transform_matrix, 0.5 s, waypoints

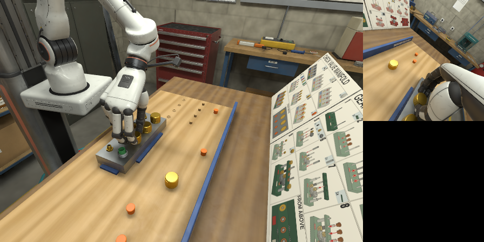R 500 -301 80, 1 0 -100, -15 -99 0, 30, tips 21 40 176, 33 92 178, 9 92 178, -14 58 84, -30 58 76. Base. Camera 694 -722 454, -10 81 -58, 99 16 6
matrix: 0.989 -0.148 0.007 0.500 -0.148 -0.989 -0.002 -0.301 0.007 0.001 -1.000 0.080; gripper: 0.030; thumb: 0.021 0.040 0.176; index: 0.033 0.092 0.178; middle: 0.009 0.092 0.178; ring: -0.014 0.058 0.084; little: -0.030 0.058 0.076
base: 0.000 0.000 0.000

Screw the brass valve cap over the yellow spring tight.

matrix: 0.351 -0.936 -0.006 0.500 -0.936 -0.351 -0.003 -0.301 0.001 0.007 -1.000 0.080; gripper: 0.016; thumb: 0.022 0.053 0.173; index: 0.032 0.085 0.176; middle: 0.009 0.085 0.176; ring: -0.014 0.059 0.081; little: -0.030 0.059 0.073
